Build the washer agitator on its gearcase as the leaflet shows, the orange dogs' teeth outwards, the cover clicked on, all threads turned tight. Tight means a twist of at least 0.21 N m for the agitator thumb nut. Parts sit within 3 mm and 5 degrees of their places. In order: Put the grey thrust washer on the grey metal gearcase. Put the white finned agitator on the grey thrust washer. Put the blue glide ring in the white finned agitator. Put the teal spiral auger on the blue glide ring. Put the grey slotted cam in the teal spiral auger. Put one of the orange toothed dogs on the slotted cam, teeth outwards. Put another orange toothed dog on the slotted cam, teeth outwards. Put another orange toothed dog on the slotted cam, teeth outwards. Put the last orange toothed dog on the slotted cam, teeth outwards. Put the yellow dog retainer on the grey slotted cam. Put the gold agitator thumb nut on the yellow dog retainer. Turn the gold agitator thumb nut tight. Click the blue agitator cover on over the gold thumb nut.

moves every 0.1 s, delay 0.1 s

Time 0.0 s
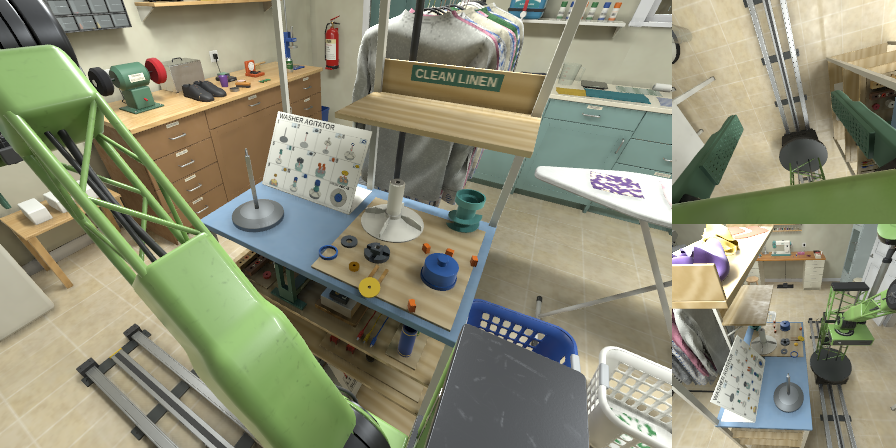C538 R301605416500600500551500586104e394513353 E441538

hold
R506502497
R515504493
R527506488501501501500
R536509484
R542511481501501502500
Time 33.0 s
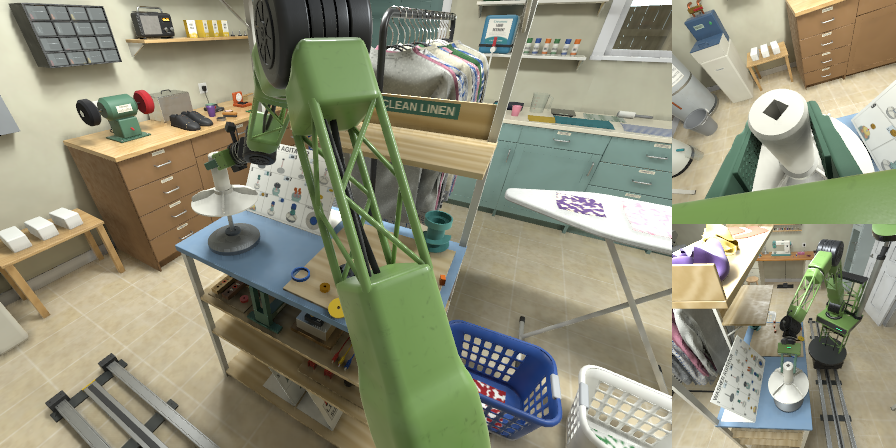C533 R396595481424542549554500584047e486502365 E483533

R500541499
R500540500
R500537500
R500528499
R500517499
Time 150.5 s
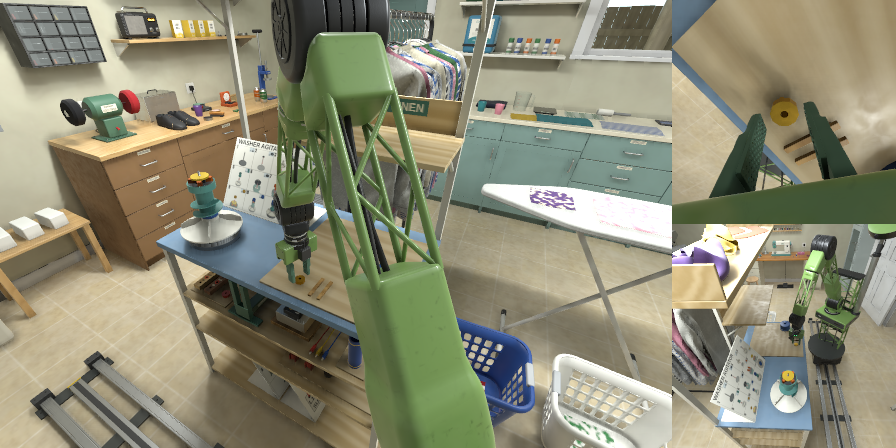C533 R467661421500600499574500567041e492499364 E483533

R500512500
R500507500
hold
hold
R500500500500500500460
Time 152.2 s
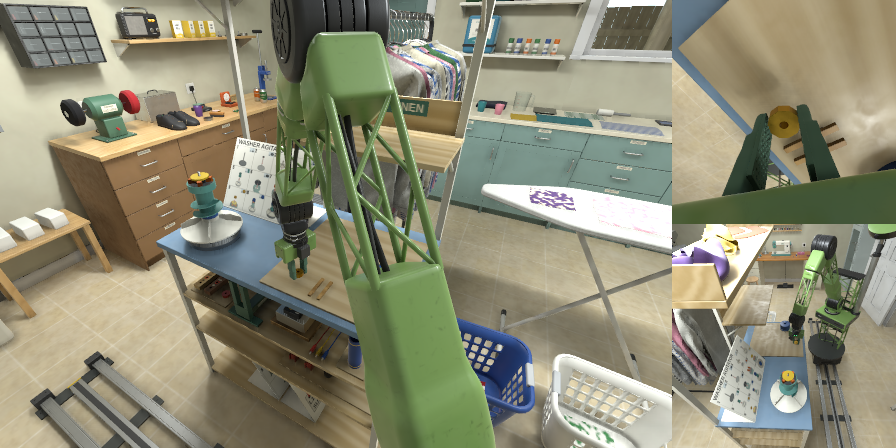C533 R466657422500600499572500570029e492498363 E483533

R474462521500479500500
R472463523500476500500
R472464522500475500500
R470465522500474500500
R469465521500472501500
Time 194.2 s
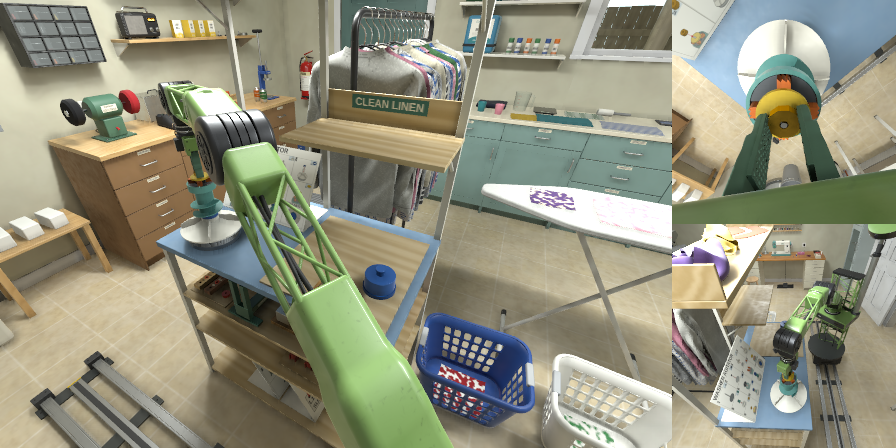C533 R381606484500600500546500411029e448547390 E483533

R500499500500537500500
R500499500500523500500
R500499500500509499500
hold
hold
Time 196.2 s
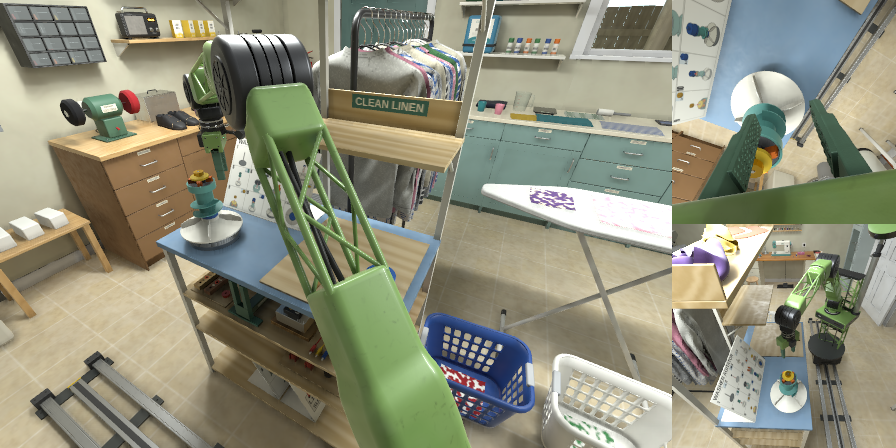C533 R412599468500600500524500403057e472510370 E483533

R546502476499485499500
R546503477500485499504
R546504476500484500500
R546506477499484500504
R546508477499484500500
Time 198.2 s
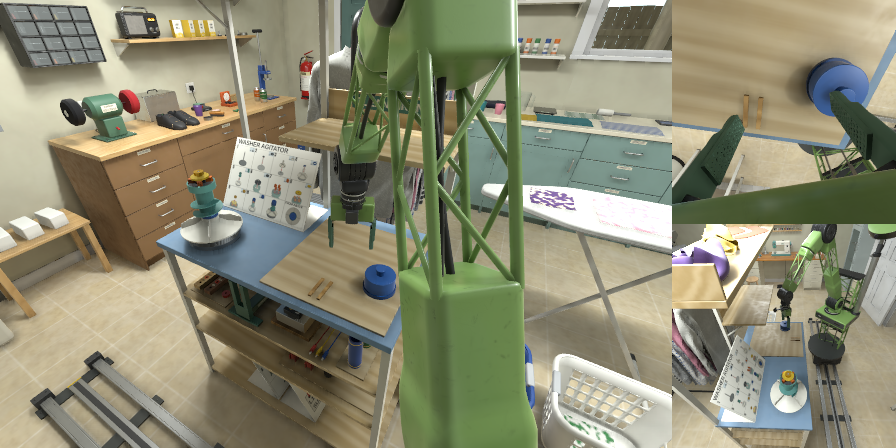C533 R508632423500600500600500495101e520484346 E483533

R537518488500497499500
R530513491500497500500
R519507495
R509503498499499499500
hold
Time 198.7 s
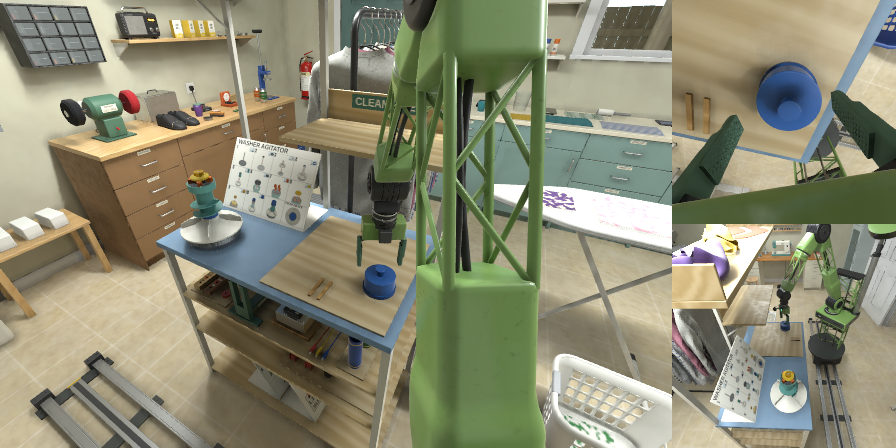C533 R526641417499600500600501503104e529485349 E483533

R500500500500500500500
hold
hold
R500509498
R500518496
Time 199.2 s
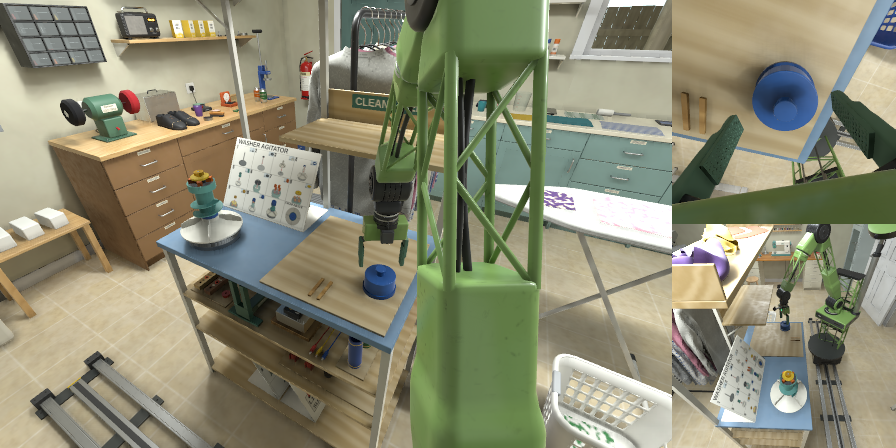C533 R526641417500600500600500504104e529485349 E483533

R500522497
R500522498
R500522499
R500521500
R499519500
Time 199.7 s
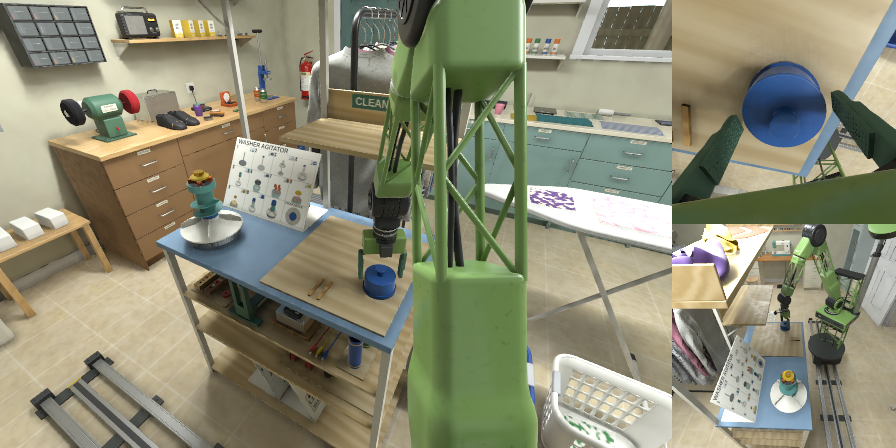C533 R526653415500600500600500504104e529489358 E483533

R500516500
R500509500
hold
hold
R500500499500500500460
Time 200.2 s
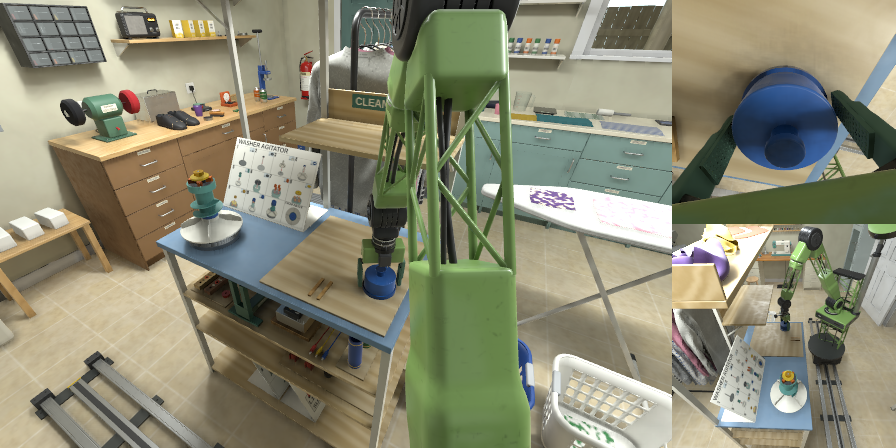C533 R526659416500600500600500504104e528493363 E483533

R500500499500500500460
R500500500500500500460
R500500501500500500460
R500500500500500500490
R500500500500500500490
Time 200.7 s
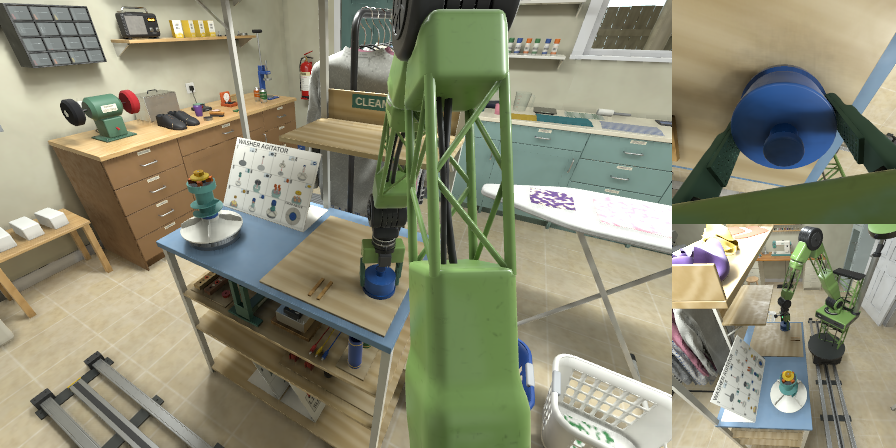C533 R526659415500600500600500504089e528493363 E483533

R500500500500500500490
hold
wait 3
R500490500
R497478501
R488469505500499500500
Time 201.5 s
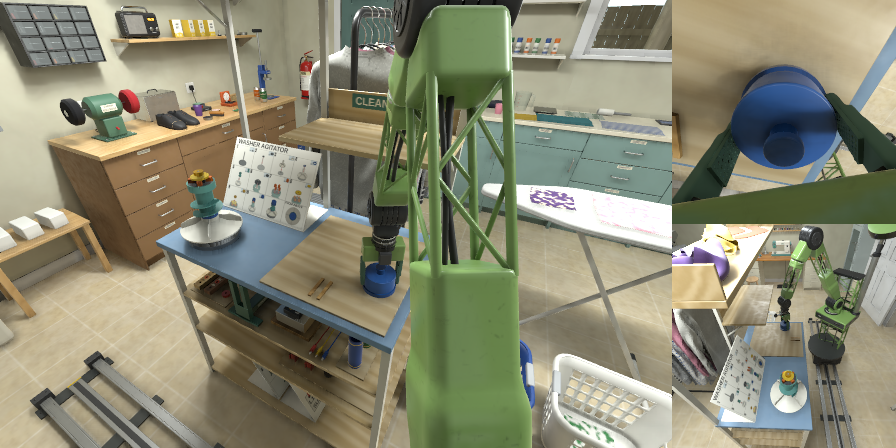C533 R526656415500600500600500504089e528492362 E483533

R479467511500498500500
R470466515500497500500
R465466517500496501500
R462469519500495501500
R462471519500495500500
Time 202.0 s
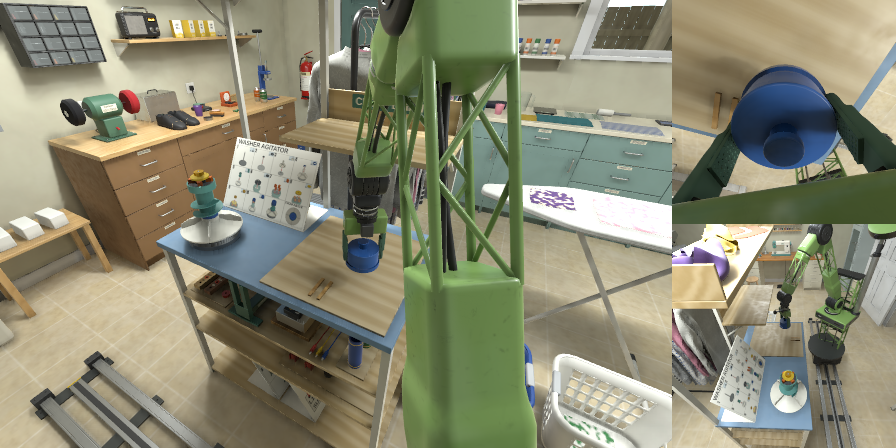C533 R511638423499600500600501509089e522486351 E483533

R461472521500496500500
R460473521500496501500
R459475522500496501500
R459476522500495500500
R458478523500493500500
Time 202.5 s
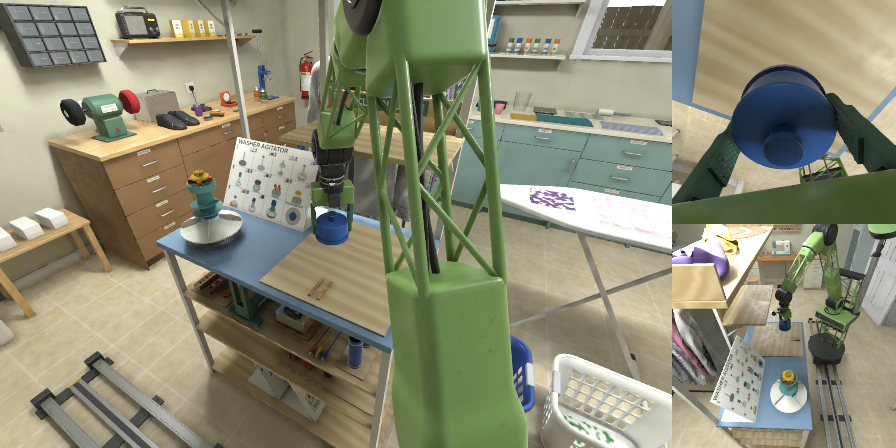C533 R489623434500600499598501518089e513486348 E483533

R458480524501492500500
R458482525501492500500
R457482525500492501500
R456484525500492501500
R457485525500493500500
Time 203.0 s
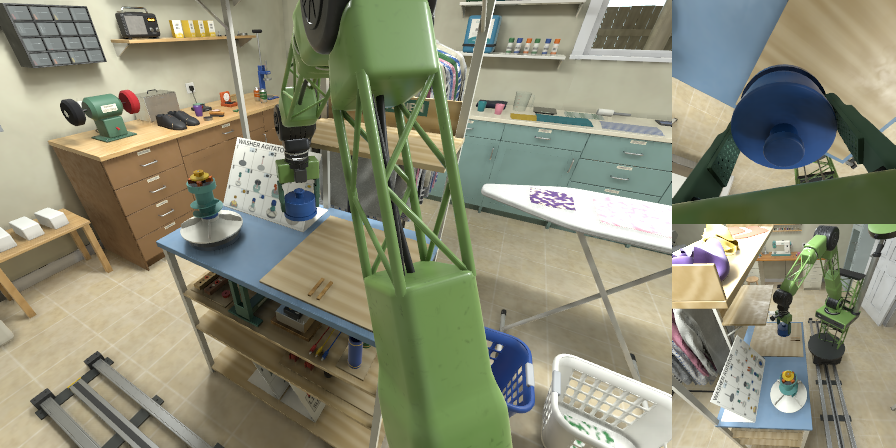C533 R466612448500600499595500533089e502490353 E483533

R456486525500493500500
R456487527501493501500
R456488526501493501500
R457488526500493500500
R456489526500493500500
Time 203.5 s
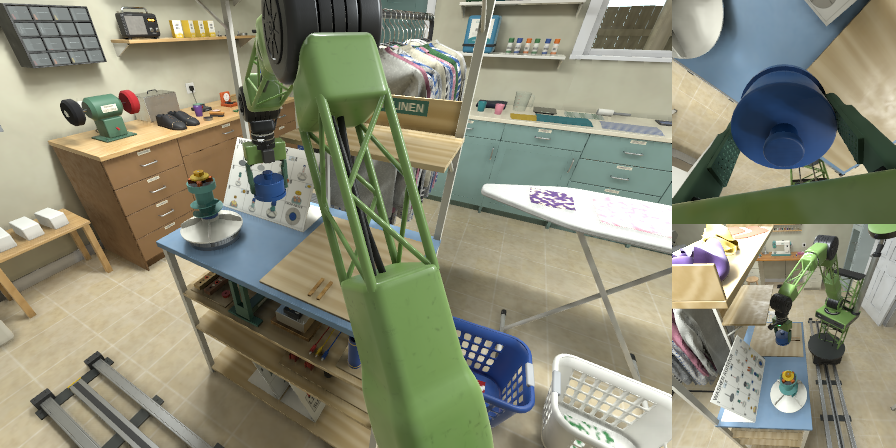C533 R441604462500600500589500545089e489499363 E483533

R456488526500492501500
R456487526501493501500
R456488527501494500500
R456489526500496500500
R458489525500498500500
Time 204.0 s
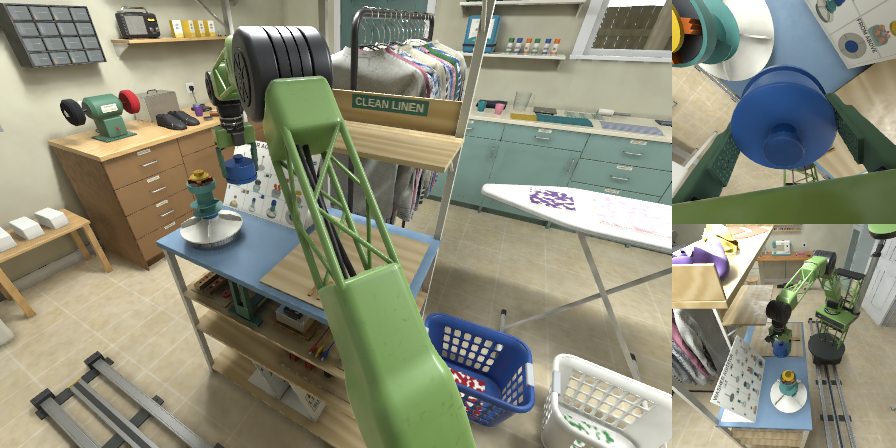C533 R417597477500600500583500556089e474514376 E483533

R464491521
R472493516
R485496510
R494499504
hold
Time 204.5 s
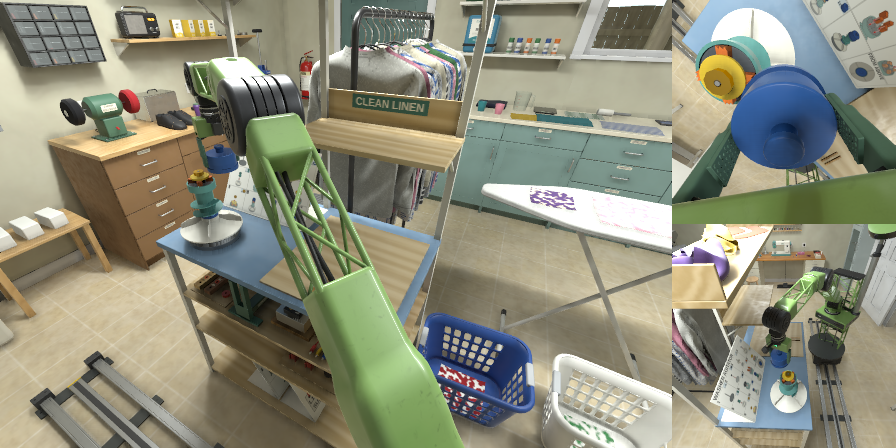C533 R402593485500600499582500557089e462531386 E483533

hold
hold
hold
B504503500
R500500500500499500500 B512511500
B520520500
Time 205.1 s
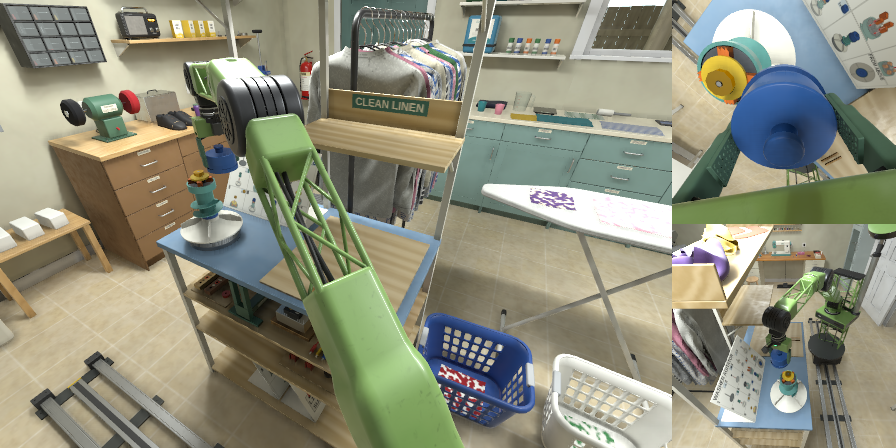C533 R402593485500600500582500557089e461532387 E483533

R499501500500500500500 B523522500
B517516499
hold
hold
hold
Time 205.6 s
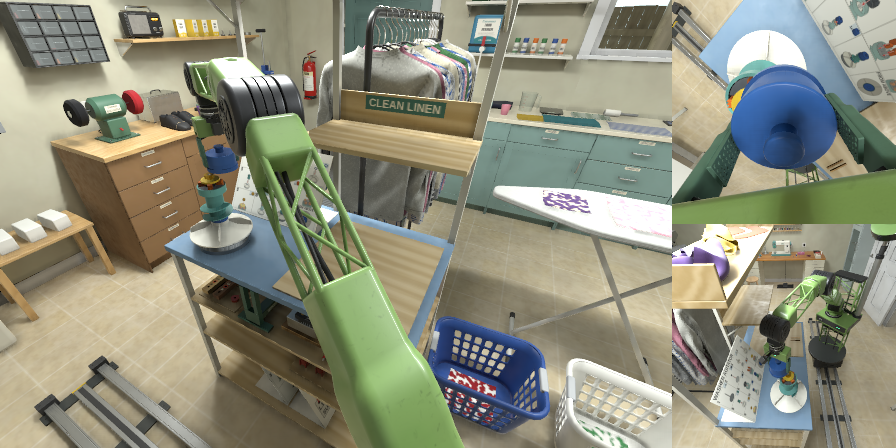C533 R402594485500600500582500558089e462531386 E483533

hold
hold
hold
R493500495
R485500490
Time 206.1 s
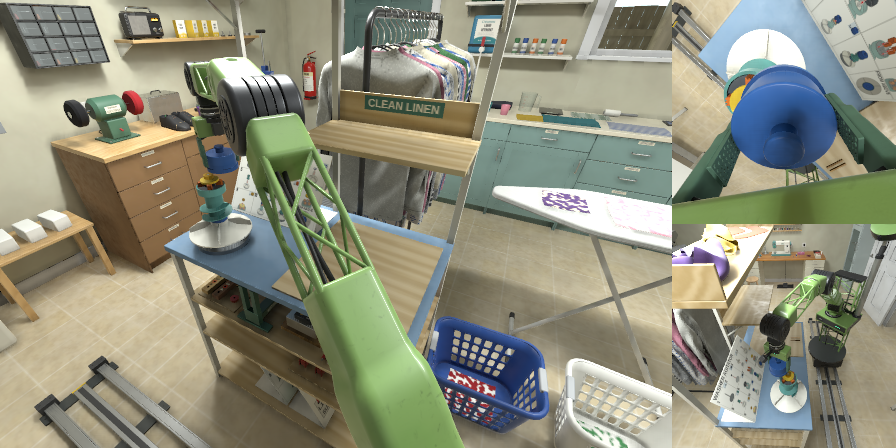C533 R402594485499600500582501558089e462531386 E483533

R479501486
R479503486
R484511489
R490519493
R496522498
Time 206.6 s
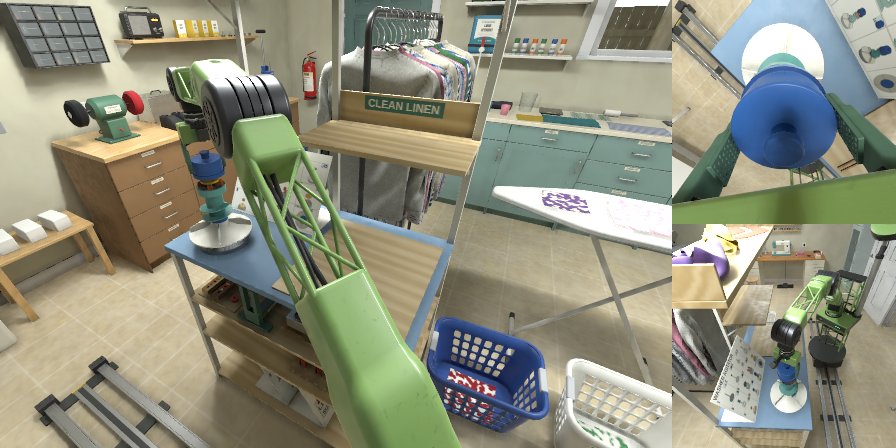C533 R392597479500600500582500558089e457531383 E483533

R499519499
R500512500
R500505500
hold
hold
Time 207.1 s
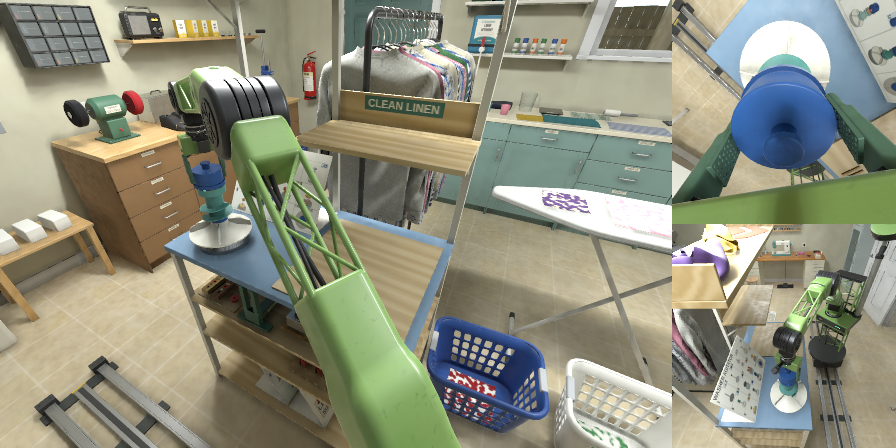C533 R391604478500600500582501558089e456532383 E483533

hold
R500500500
R501502500
R501503500
R500504500
R500504500
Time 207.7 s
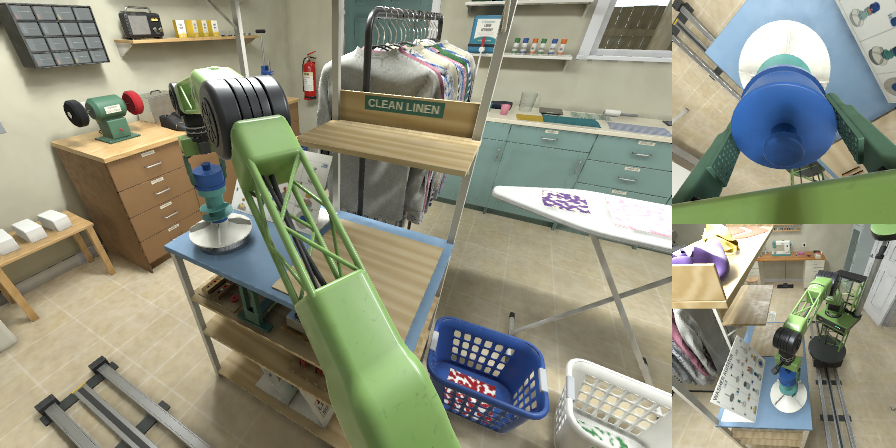C533 R391605478499600500582501558089e456531383 E483533

hold
R500500500
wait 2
R500501500
R500503500
R500505500
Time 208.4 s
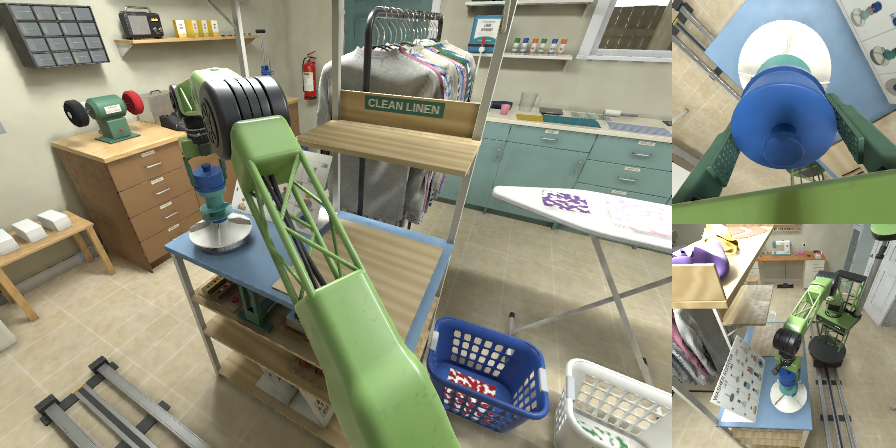C533 R391607478500600500582501558089e456532383 E483533

R500507500
R500509500
R500511500
hold
R500511501
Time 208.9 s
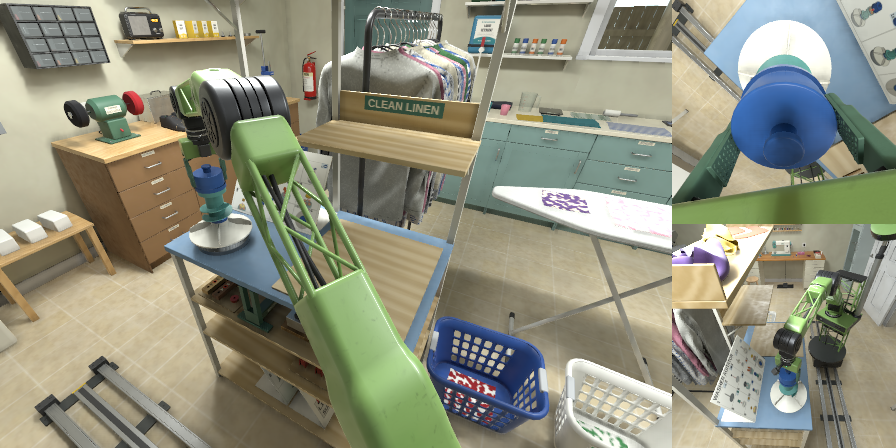C533 R391607478499600500582500558089e456531383 E483533

hold
hold
R500503500
R500496500
R500495500
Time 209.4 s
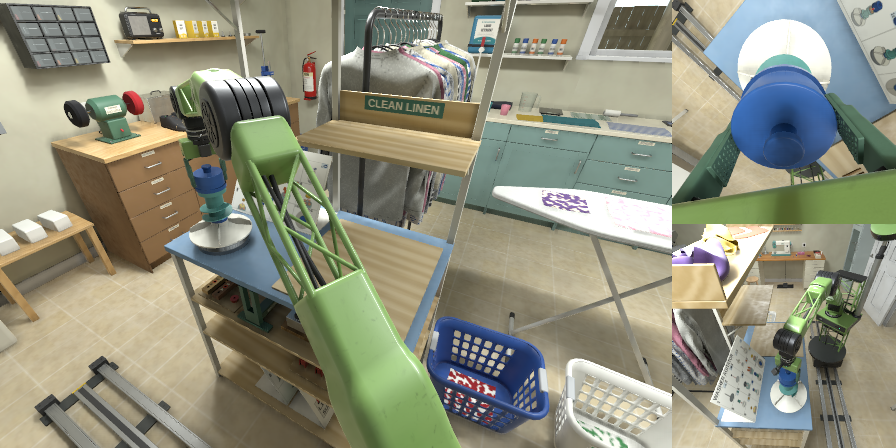C533 R392607478500600500582500558089e456532383 E483533

hold
hold
R500499500
R500501500500500500515
R500502500
hold
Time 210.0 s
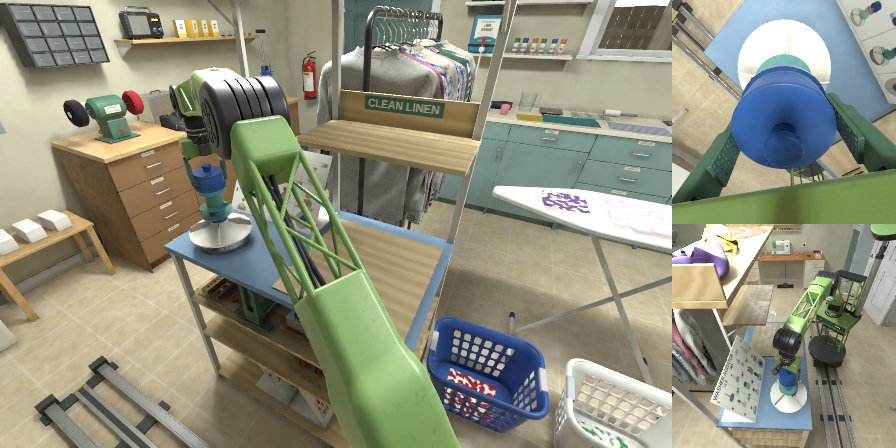C533 R392607478500600500582500558098e456532383 E483533

hold
R500499500
R500491500
R500480500
R500472500
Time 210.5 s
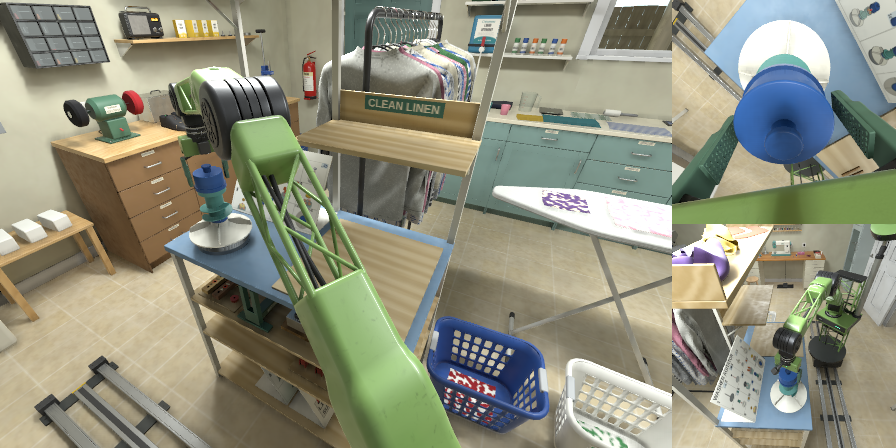C533 R392604478500600500582500558104e456532383 E483533

R500469500
R501467498
R504467494
R512474483
R520482470
